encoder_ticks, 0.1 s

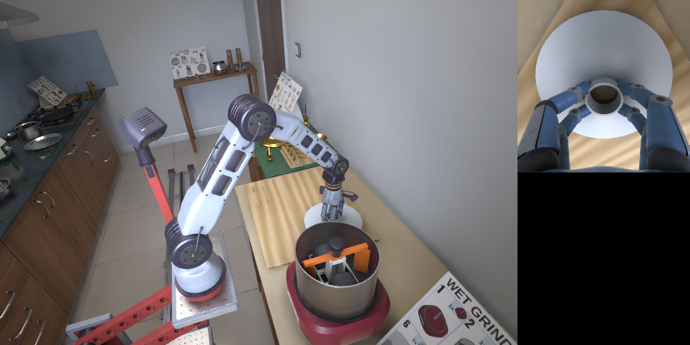R joints -10 33 105 0 41 147, 821 99 47, 0 0 -100, -73 -69 0, 37, tips 19 -26 146, 18 27 146, -18 27 146, -18 -26 146. Torso joints 402. Base. Camera 419 -671 870, 14 81 -56, 96 -25 -12
1929,2427,3248,2047,2515,3720,37,19,-26,146,18,27,146,-18,27,146,-18,-26,146,402,0,0,2048

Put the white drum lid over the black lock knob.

1929,2426,3247,2048,2516,3720,22,18,3,134,18,-14,126,-18,-13,127,-18,14,127,402,0,0,2048
